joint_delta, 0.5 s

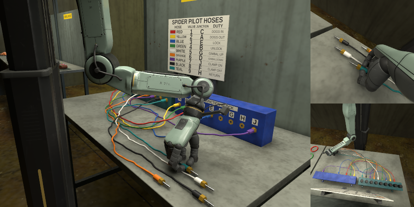R joints 21 -3 89 -29 -105 135, 325 -216 3, 10 -11 -99, -91 -41 -5, 0, tips 22 45 127, 24 76 129, 8 52 84, -14 49 75. Torso joints 813. Base. Camera 69 -822 415, 24 93 -29, 97 -25 0

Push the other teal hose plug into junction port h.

R501493562493453470499t501507497i501493498m500501495r500501496 B500500500
